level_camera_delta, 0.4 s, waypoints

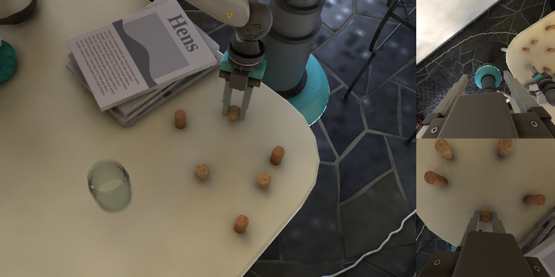R 85 840 514, -6 97 -22, -96 0 28, 25. L 402 528 510, 0 100 0, -94 0 -35, 80. Camera 1615, 3 88 47, 100 -4 0

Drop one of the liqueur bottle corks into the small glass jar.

R412421431500502500475 L500500500
